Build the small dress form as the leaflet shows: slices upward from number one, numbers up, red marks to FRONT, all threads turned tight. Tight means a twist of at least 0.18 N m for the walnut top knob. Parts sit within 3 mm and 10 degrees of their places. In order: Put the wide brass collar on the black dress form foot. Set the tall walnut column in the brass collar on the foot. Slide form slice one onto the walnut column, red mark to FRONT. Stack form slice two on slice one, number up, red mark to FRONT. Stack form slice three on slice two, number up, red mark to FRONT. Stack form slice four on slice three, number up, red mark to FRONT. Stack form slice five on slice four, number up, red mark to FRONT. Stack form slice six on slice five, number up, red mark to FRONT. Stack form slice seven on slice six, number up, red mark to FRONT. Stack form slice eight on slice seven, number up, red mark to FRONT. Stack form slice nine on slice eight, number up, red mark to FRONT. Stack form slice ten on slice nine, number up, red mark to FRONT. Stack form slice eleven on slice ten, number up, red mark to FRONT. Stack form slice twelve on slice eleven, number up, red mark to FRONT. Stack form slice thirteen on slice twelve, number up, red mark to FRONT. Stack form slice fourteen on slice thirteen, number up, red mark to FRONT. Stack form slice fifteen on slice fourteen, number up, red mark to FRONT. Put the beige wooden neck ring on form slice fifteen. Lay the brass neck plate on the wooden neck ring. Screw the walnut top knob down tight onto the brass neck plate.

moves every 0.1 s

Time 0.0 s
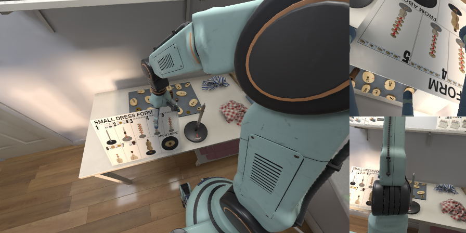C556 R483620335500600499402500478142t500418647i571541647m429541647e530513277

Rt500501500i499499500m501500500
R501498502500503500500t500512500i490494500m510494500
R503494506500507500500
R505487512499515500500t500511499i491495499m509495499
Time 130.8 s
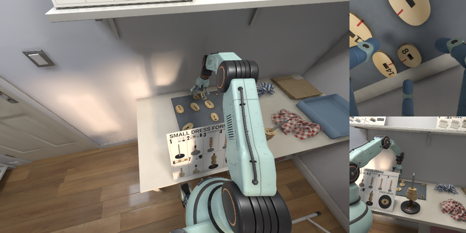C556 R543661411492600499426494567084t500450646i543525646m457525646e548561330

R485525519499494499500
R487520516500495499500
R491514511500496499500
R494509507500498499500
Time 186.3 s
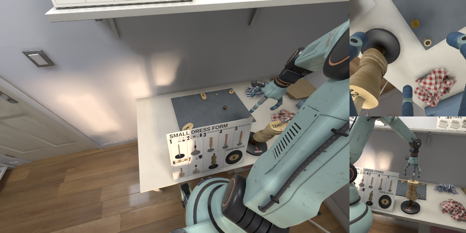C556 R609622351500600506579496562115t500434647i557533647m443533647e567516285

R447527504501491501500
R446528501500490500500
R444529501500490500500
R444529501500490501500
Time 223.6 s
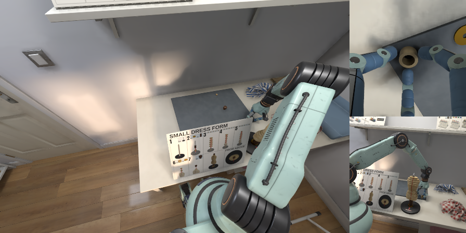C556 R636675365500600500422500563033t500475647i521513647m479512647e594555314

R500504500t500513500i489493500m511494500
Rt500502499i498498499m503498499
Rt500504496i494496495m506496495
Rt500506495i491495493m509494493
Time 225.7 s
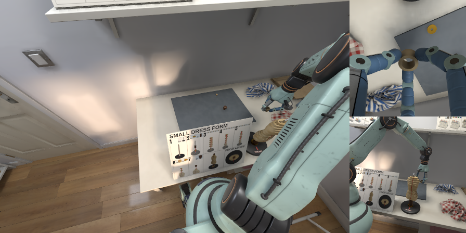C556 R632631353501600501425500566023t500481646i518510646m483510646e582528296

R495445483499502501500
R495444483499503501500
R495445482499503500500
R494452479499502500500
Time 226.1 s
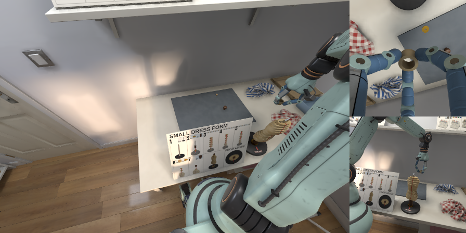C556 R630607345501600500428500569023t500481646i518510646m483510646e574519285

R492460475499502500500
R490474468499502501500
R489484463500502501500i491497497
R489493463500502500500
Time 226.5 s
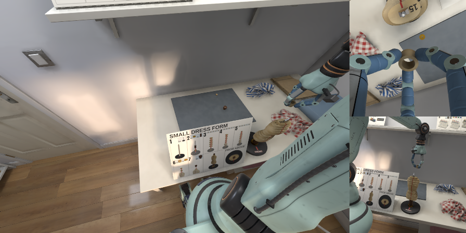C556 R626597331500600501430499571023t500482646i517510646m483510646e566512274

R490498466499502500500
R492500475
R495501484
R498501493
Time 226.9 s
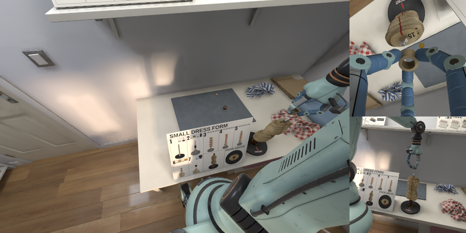C556 R623597322500600500431500572023t500482646i517511646m483510646e559508267

hold
R500500500
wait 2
R502503498
R504507497
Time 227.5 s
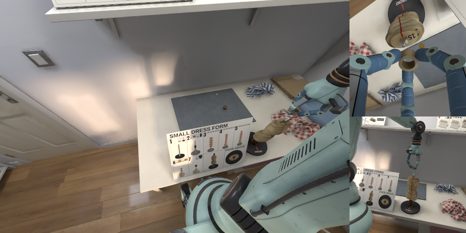C556 R623597321500600500431500572023t500482646i517511646m483510646e559508267

R505509496t500505498i492495496m509497496
R504510496
R502510498
R501509499
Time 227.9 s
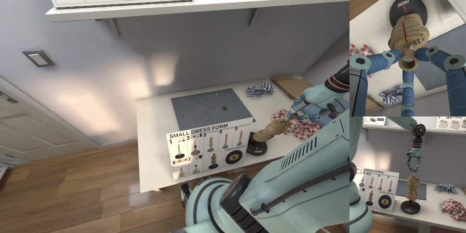C556 R624602319500600500431500572023t500482646i518510646m484510646e561509268

R500509500
R500510500
R500511500
R500511500i491496496m507495496
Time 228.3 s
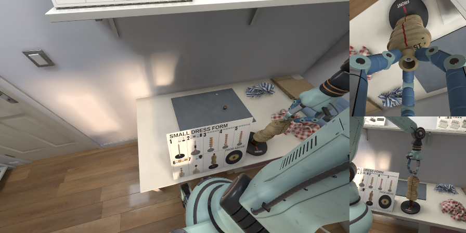C556 R625606319500600500431500572023t500482646i518510646m484510646e562509269

R500511500
R500511500
R500508501
R500506500t500504499i493497497m506497498
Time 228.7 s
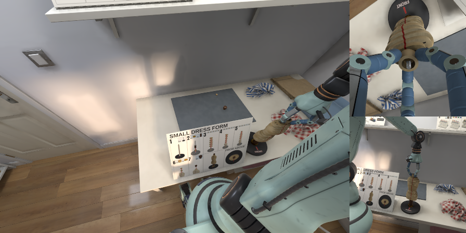C556 R624610319500600500431500572023t500482646i517510646m483510646e563510270

Rt500501499i498499499m502499499
R500501500t500499500i501501500m499501500
Rt500497500i503502500m497502500
Rt500495500i504502500m496502500
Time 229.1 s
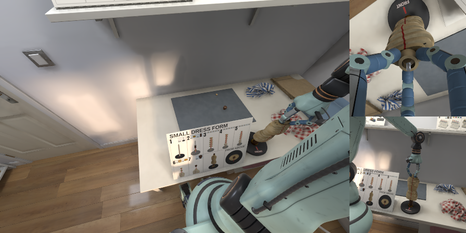C556 R624611319500600500431500572026t500480646i519511646m482511646e563510270

Rt500494500i505503500m495503500
Ri503502500
Ri502501500m498501500
Rt500499500
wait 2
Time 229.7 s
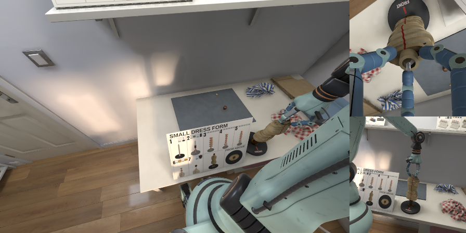C556 R624611319500600500431500572037t500474646i523514646m477513646e563510270

R500495500
R500489500
R500482500
R500478499
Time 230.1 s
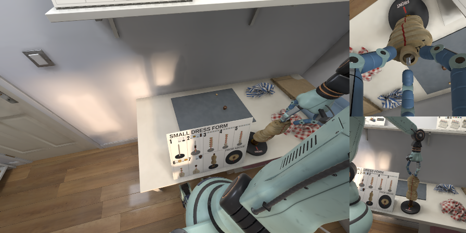C556 R624607319500600500431500572037t500474646i523514646m477513646e562509269

R500479500
R500485500499500500500
R500492500
hold
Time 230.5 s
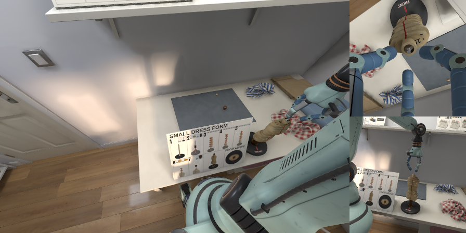C556 R624600319500600499431501572037t500474646i523514646m477513646e561509267

hold
Rt500499500
Rt500492503i507504503m493504503
Rt500474505i522513505m478513505
Rt500457503i538521503m465520503
Rt500455498i540523498m460523498
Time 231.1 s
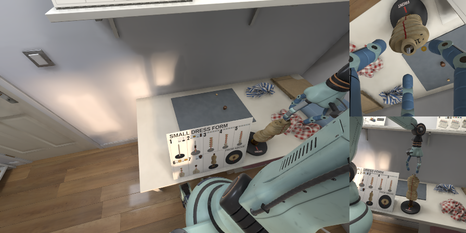C556 R624600319500600499431501572067t500457651i536521651m465520651e561509267

Ri529516495m470517495
Rt500485495
Rt500494498
Rm498501499
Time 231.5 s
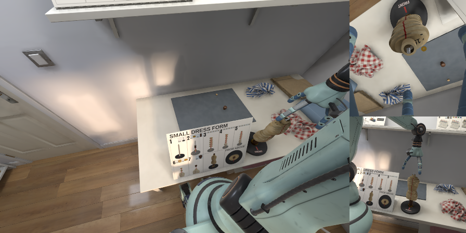C556 R624600319500600499431501572142t500419647i571540647m430541647e561509267

Rt500499500
R500501501t500506500i495497500m505497500
R501504505t500513500i490494500m511494500
R502510511500499500500t500512500m510494500
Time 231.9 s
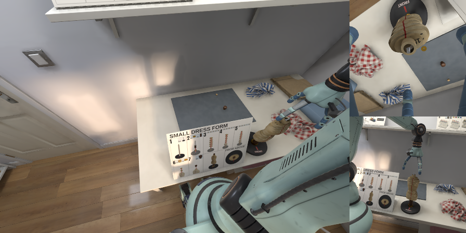C556 R625601320500600499431501572136t500424647i566538647m434538647e561509268

R504519521500498500500t500510499i491495499m509495499
R507527529500497500500t500506500i491495500m510495500
R508535537501495500500t500505500i491495500m510494500
R509538542501495500500t500505500i490495500m511494500
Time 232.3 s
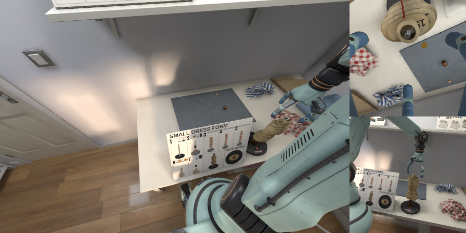C556 R627610330500600499428501570113t500434647i556532647m445532647e569514278

R509540544501495500500t500506500i491495500m510494500
R508542544501495500500t500508500i491495500m510494500
R507542541501495500500t500508500i490494500m510494498
R504543537501495499500t500509500i490494498m510494495
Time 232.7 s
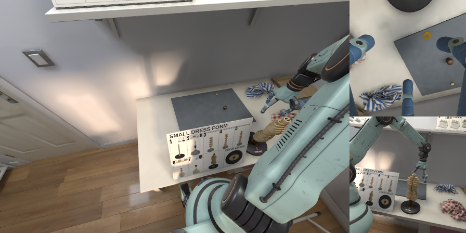C556 R631630350499600499423500563087t500443647i544525647m459524646e580525294

R499546529501494499500t500508500i490494494m510494491
R492549519501494500500t500509500i490494489m512493488
R486550509501495500500t500511497i489494488m510494491
R481549503501495500500t500512492i490495491m508495494
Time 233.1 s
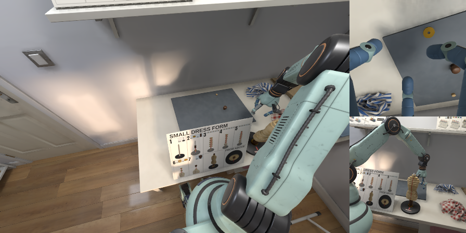C556 R628651359500600499418500557058t500454646i530517637m473516634e584536304

R480544501501495500500t500512489i497498496m502499498
R479540501501495500500t500511489i498499499m502499500
R481532501501496500500t500510493i497498500m501499500
R484527501500496500500t500506498i498499499m501499500
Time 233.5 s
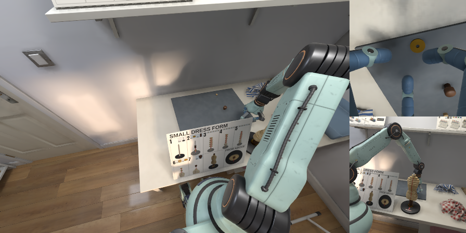C556 R619668359500600500414500551042t500470634i525515633m476514633e583542311

R489518501500497500500t500497504i495497498m504498498
R493511500500498500500t500494503i499499500m501500500
Rt500500498
Rt500504496
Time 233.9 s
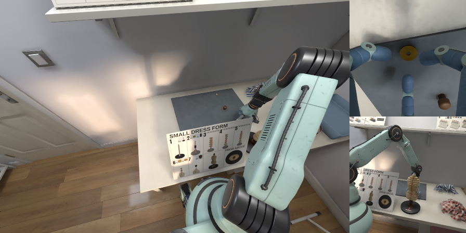C556 R616674360500600499412500548040t500467636i522513632m478513632e583545313

R500500500t500505497
Rt500504499
R500501500
R500504500
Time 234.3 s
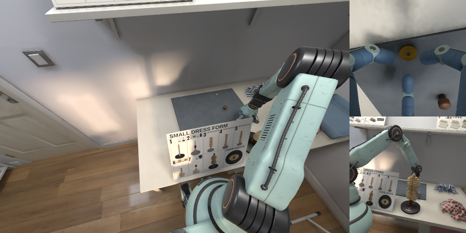C556 R616674360500600500412500548036t500473633i523513633m478513633e583545313

R499509500
R499513500
R499514500
R500511501
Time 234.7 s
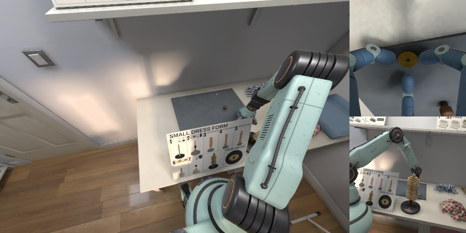C556 R615679360500600499412500548036t500474633i523513633m478513633e584548315

R500507500
R500503500
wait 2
R500500500
R500501500
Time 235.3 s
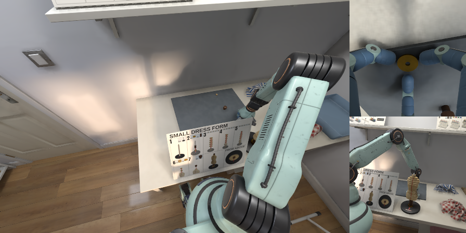C556 R615681360500600500412500548036t500474633i523513633m478513633e584549315

R500502500
hold
R500502500t500504500i496498500m504497500
hold
R500501500t500504500i496498500
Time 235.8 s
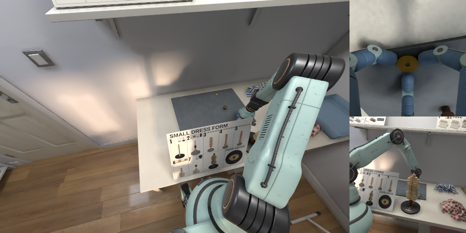C556 R615681360500600500412500548033t500475633i521512632m479512632e584549316

Rt500503500i496498500m504498500
Rt500503500i496498500m504498500
R500502500t500503500i496498500m504498500
Rt500504500i500500501m500501500
Rt500500499i498499499m502499499
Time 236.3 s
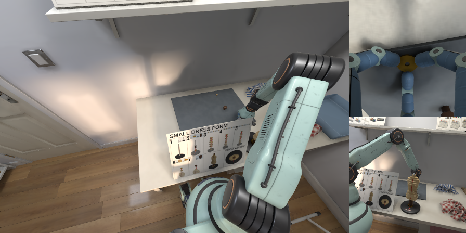C556 R615681360500600500412500548023t500480633i517510633m483509633e584549316

R500501500t500502498i495497497m505497497
hold
hold
R500502500
Rt500503498i494497497m506498497
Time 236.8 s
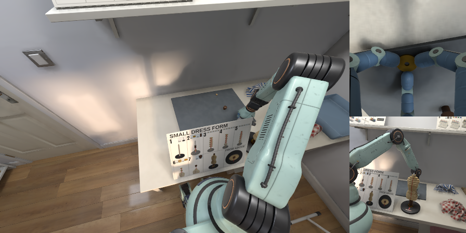C556 R615681360500600500412500548023t500479632i517509632m484509632e584549316

Rt500504498m507497497
Ri493496496m507497496
hold
Rt500505498i492496496m507496496
R500500500
R500498500
R500492499
R500482499
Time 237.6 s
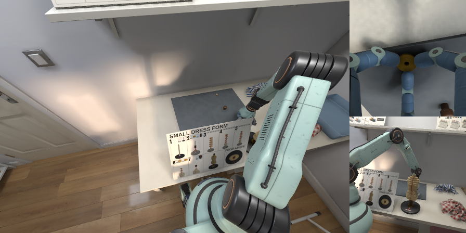C556 R615678359500600500412500548022t500479633i516509632m484509632e584548315

R500471498500501500500
R501461496500502500500
R502452495500503500500
R501445493500503500500
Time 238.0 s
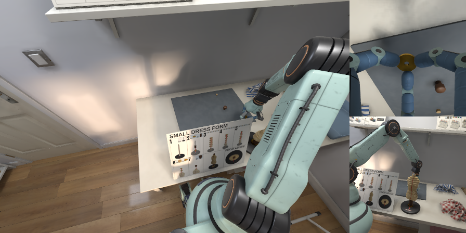C556 R616663358500600500414500550022t500479633i516509632m484509632e580538308

R501442493500503500500
R501442494500504500500
R501442493499504500500
R502441493499504500500
